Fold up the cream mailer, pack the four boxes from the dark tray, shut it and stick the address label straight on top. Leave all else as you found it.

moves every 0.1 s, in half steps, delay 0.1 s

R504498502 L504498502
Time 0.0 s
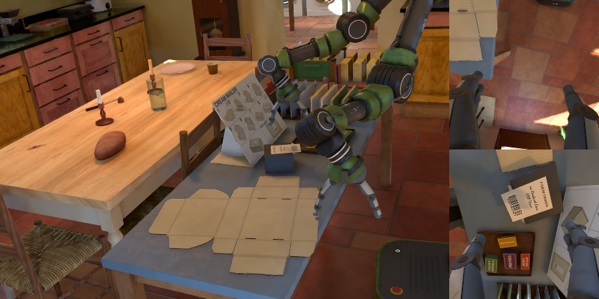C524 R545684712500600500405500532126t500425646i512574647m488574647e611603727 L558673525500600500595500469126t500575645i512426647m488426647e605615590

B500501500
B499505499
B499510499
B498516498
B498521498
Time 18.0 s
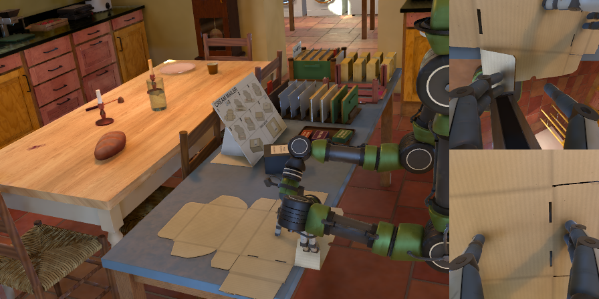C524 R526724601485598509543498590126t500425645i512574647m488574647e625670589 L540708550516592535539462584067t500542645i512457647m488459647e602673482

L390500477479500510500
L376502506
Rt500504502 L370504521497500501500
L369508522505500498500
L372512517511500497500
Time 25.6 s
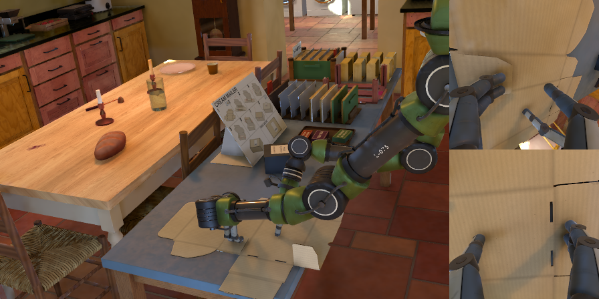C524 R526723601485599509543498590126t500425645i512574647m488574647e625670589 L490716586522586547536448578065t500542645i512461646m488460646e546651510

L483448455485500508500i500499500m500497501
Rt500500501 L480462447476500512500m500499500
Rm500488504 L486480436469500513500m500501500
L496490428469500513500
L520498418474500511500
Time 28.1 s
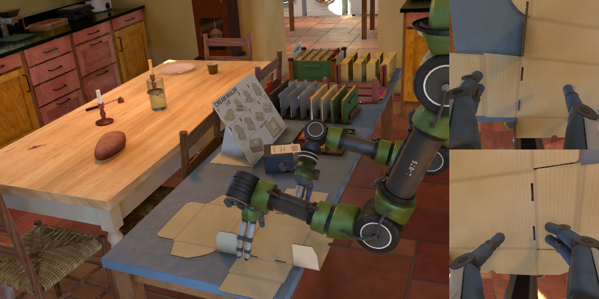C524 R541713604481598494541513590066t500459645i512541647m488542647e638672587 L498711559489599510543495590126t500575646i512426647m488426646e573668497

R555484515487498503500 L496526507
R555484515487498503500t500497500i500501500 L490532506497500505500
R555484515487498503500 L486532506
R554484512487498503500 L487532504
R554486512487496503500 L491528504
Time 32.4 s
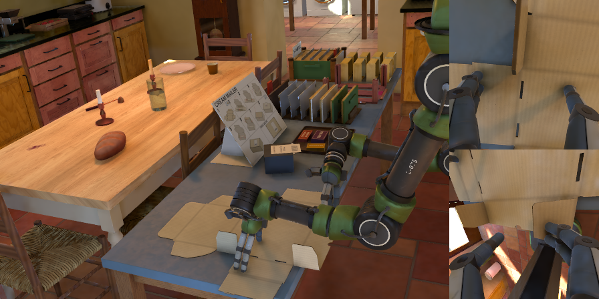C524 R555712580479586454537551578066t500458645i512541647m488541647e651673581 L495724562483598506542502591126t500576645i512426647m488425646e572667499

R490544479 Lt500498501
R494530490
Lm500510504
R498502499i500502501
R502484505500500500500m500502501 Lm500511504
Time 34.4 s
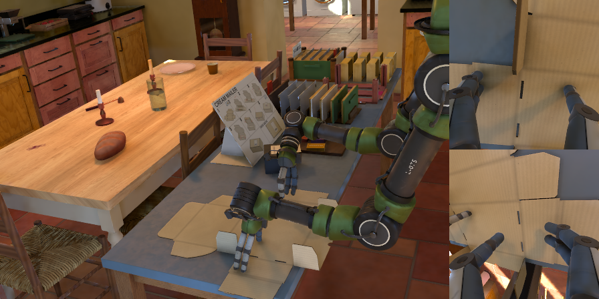C524 R525712626485593467539536584066t500458645i512541647m488541647e611662609 L495724562483598506542502591126t500575645i512426647m488425646e572667499

R419524578489502508500
R445536550493502505500
R468544522 Lt500496501
R487538495 Lm500514504
R491520482
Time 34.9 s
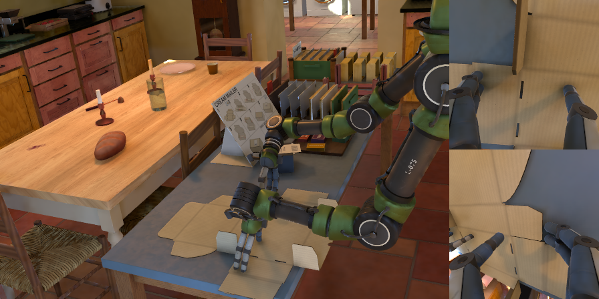C524 R514719636482591462539542582066t500458645i512541647m488541647e595648622 L495724562483598506542502591126t500575645i512426647m488425646e572667499

R490506477
R491504473
R493502478 Lm500515505
R497504485m500499500
Ri500496500m500496500
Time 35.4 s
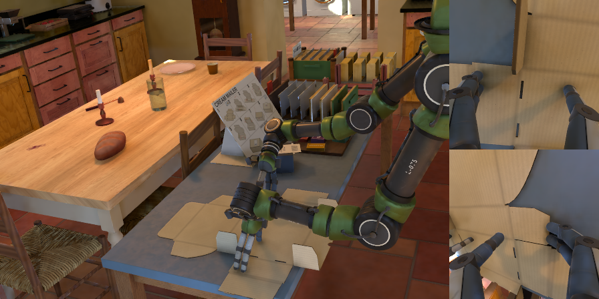C524 R512719633482591463539541582070t500458645i512545647m488545647e595649620 L495724562483598506542502591126t500575645i512426647m488425646e572667499

Ri500495500 Lt500497502
Ri500494500m500494500 Lm500516506
hold
R500500491i500493500m500493500
R500494491i500492500m500492500 Lm500517505
R500488491
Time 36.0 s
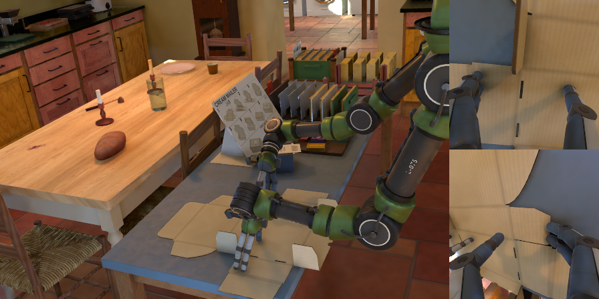C524 R512719633482591463539541582069t500458645i512544647m488544646e596649620 L495724562483598506542502591126t500575646i512426647m488425647e572667499

R500480491i500491500m500492500
R499476488m500491500
R498474486i500490500m500491500
R498472483m500490500 Lm500517505
R497470480i500490499
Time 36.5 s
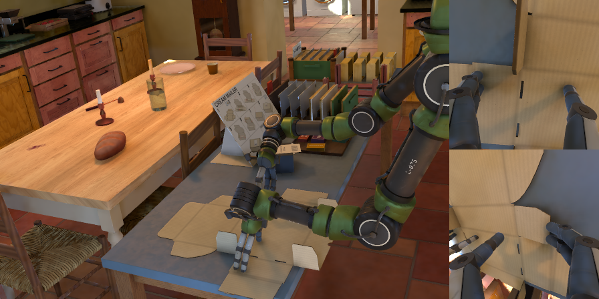C524 R512714632482591463539541582068t500458645i512543647m488543647e597651618 L495724562483598506542502591126t500575646i512426647m488425646e572667499

R494468477i500489499m500490499 Lt500496501
R491468473m500490499
R491470470m500490499 Lm500518505
R490472468i500490500
R491474470
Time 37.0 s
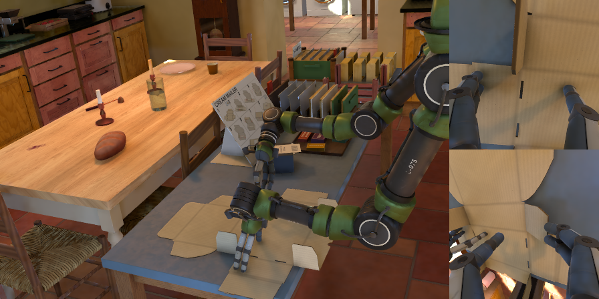C524 R510706629482591464539541583064t500458645i512539646m488539646e598653616 L495724562483598506542502591126t500575645i512426647m488425646e572667499

R495478479i500493500m500493500
R508490506i500496500m500496500 Lm500519505
R522506536i500498500m500502501
R528538555i500505501m500507501 L504516497
R527572552i500507500
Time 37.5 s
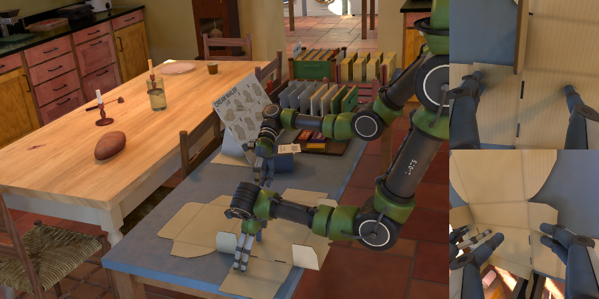C524 R512706632482591462539542582060t500458645i512534646m488536647e598652618 L495724561483598506542502591126t500576645i512426647m488426646e572667499

R517584532m500505500 Lm500518506
R506576510i500504500 Lt500495503
R497548492
R493522483
R489506478 Lt500495502
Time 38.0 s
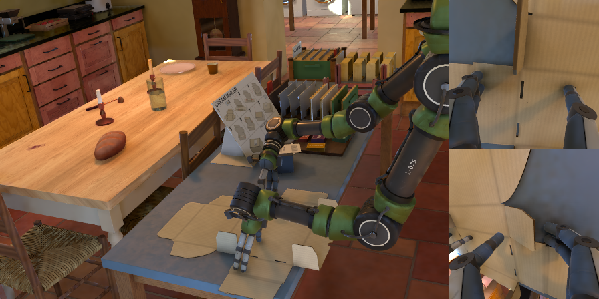C524 R513720635482591462539542582066t500458645i512541647m488541647e596648621 L495724561483598506542502591126t500576646i512426647m488426647e572667499

R490500477
R491500482
R497500489 Lt500495502
hold
hold
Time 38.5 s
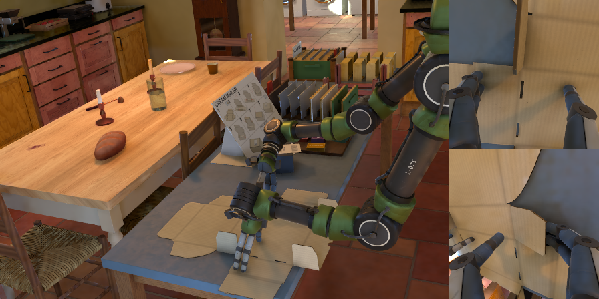C524 R512720632482591462539542582066t500458645i512541647m488541647e595649620 L495724561483598506542502591126t500575646i512426647m488426647e572667499

Lm500519505
hold
hold
Lt500495501
hold
R501500498
Lt500494502
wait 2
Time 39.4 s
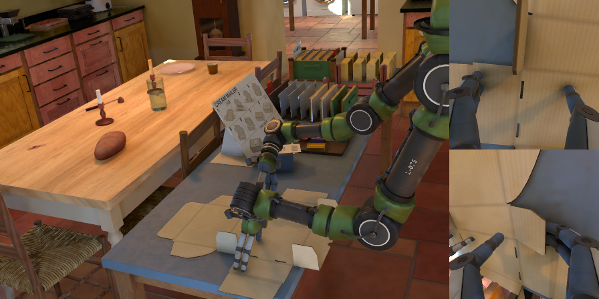C524 R512720632482591462539542582066t500458645i512541647m488541647e596649620 L495724561483598506542502591126t500575645i512426647m488426646e572667499

R495480484 Lm500520506
R487460469 Lt500494503
R477442452
R474438442
R469448430497500501500
R466464422492500503500
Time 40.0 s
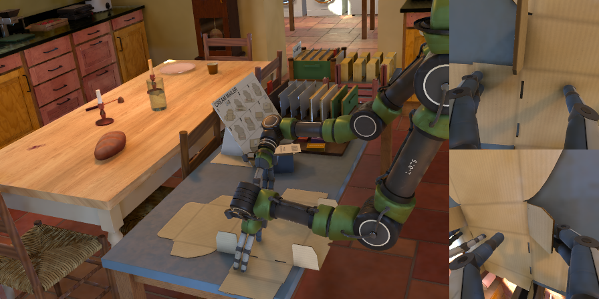C524 R508710624482591462539542582066t500458645i512542647m488541647e597653613 L495724561483598506542502591126t500575645i512426647m488426646e572667499

R463488418488500505500
R463510420486500506500i500499500
R467536429486500506500
R473552443487500507500i500498500
R482554461491500504500
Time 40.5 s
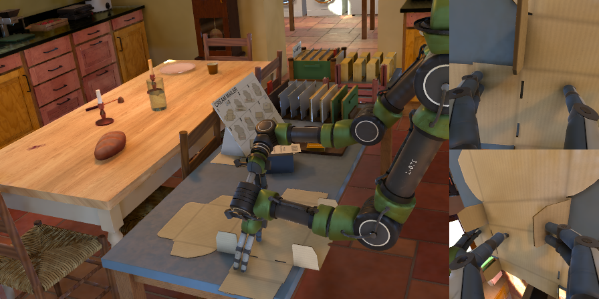C524 R500711607479587455537550578067t500458645i512542647m488541647e594652609 L495724561483598506542502591126t500575645i512426647m488426646e572667499

R490546477
R495530488 Lm500521506
Lt500494503
R502504496m500502501
R504488502i500503501m500503501
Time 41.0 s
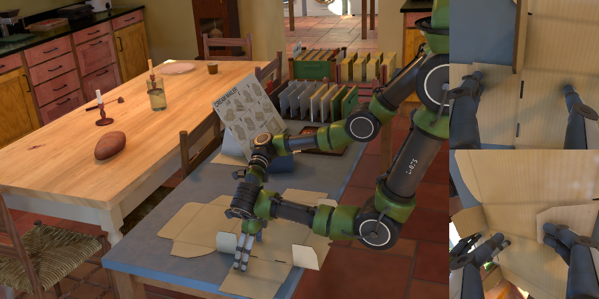C524 R499717604478585453537552577063t500458645i512538646m488538646e591650609 L495723561483598506542502591126t500575646i512426647m488426647e572667499

R511464517504500497500i500504501m500504501
R520444535512500495500m500503501 Lt500494502
R530448551523500490500m500501500
R538464558532500485500m500499500
R559484560533500483500
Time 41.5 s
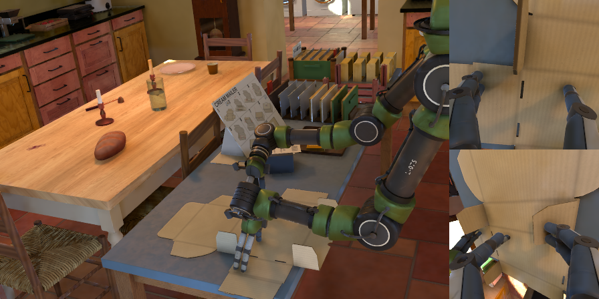C524 R502709610481590461538544581067t500458645i512541647m488542647e596654608 L495723561483598506542502591126t500575646i512426647m488426647e572667499

R583496554530500486500i500499500 Lm500520506
R607504537518500491500
R620506524
R618512538496500500500
R605516563489500503500 Lt500494502
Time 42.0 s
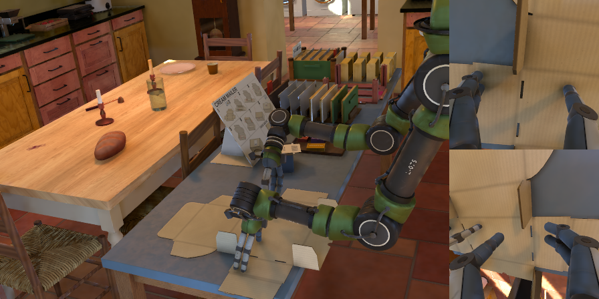C524 R523709620488596475541527587066t500458645i512541647m488541647e612664604 L495723561483598506542502591126t500575646i512426647m488426647e572667499

R593522586486498506500 Lm500520505
R588524595486498506500
R586524594484500505500
R579526586486500506500
R556536558489500503500
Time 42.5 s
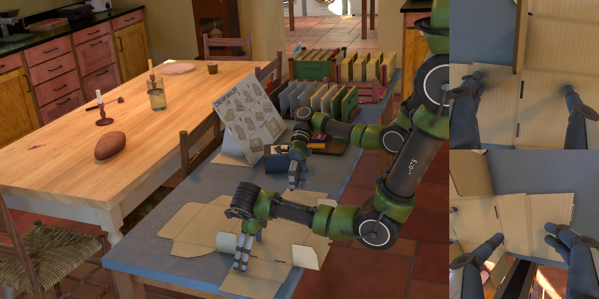C524 R543713638483592465540539583066t500458645i512541647m488541647e620665612 L495724561483598506542502591126t500575645i512426647m488426647e572667499

R527544525
R505534498
R494518486
R489504478
R490500477
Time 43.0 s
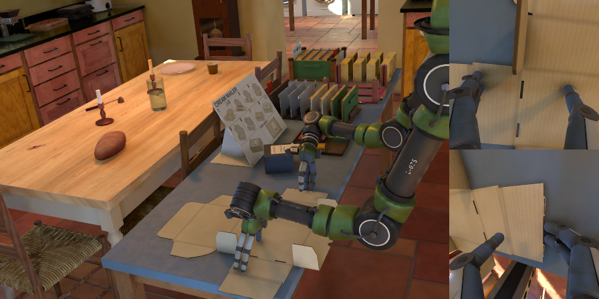C524 R548720642482591462539542582066t500458645i512541647m488541647e620664613 L495724561483598506542502591126t500575645i512426647m488426647e572667499

R491500482i500501500
Ri500499500
Ri500497500 Lm500520506
Ri500496500m500496500
Ri500495500
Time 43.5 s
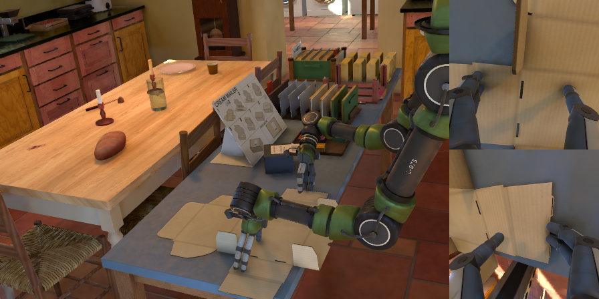C524 R547719640483591463539541582069t500458645i512544646m488544646e620665612 L495724562483598506542502591126t500575645i512426647m488426647e572667499

Ri500495500m500495500
R499498493i500494500
R497492492m500494500
R497484492i500493500
R497478492m500493500
R496476491i500491500m500492500 Lt500495503m500521506
R495474488m500491500
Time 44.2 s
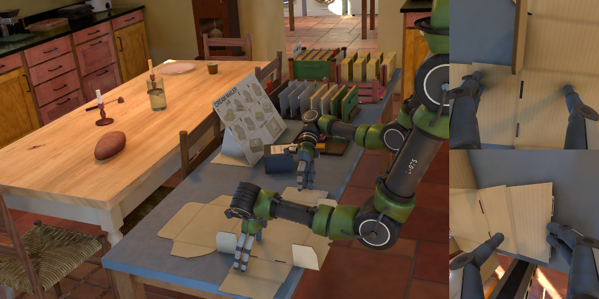C524 R547716640483591463539541582069t500458645i512544647m488544647e621665611 L495724562483598506542502591126t500575646i512426647m488426647e572667499

R494472486i500490499
R493468483m500490499 Lt500495502
R490468479i500489499
R490468477i500489499m500490499
R488470471m500490500 Lt500495501
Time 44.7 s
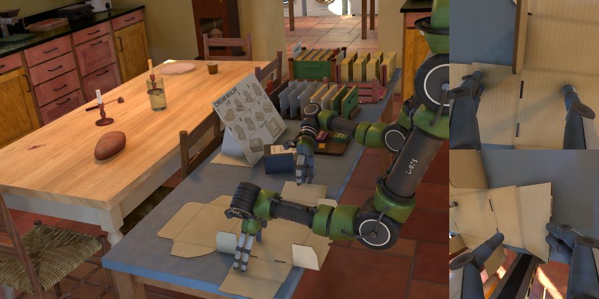C524 R546709638483591463539541582068t500458645i512543646m488543646e621665610 L495723562483598506542501591126t500575646i512426647m488426647e572667499

R486472470i500489500m500490500
R489474474m500490500 Lt500496501
R493478483496500503500
R506490510498502504500
R519506537502504505500i500497500m500498500
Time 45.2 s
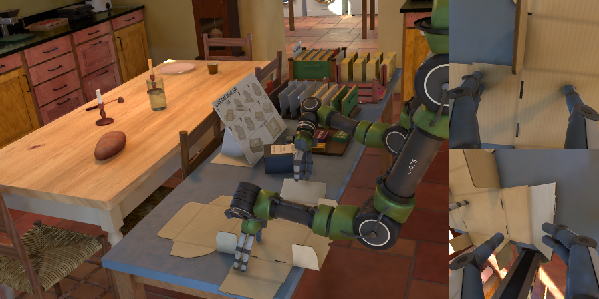C524 R544704635482591463539541582058t500458645i512533646m488534646e621666609 L495724561483598506542502591126t500575645i512426647m488426647e572667499

R526538554501502503500i500506500m500505500 Lm500521505
R524570553498498499500i500508500m500507500
R515582532m500506500
R504574509m500504500
R497546492500498500500
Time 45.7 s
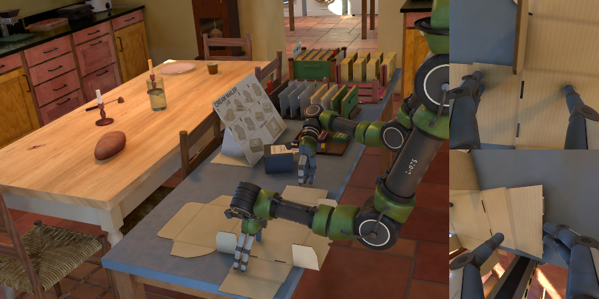C524 R548717644482591462539542582065t500458645i512540646m488540646e621664614 L495724561483598506542502591126t500576645i512426647m488426646e572667499

R493520483 Lt500495503m500520506
R490504479500500500500
R490500477 Lt500494503
R491500482 Lt500494502
hold
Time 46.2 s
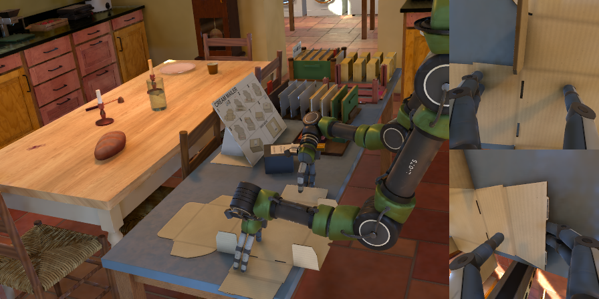C524 R547719640482591462539542582066t500458645i512541646m488541646e621665612 L495723561483598506542502591126t500575646i512426647m488426647e572667499

hold
hold
R492482480
R483462462501500503500
R480440451503500506500
R481428450506500510500
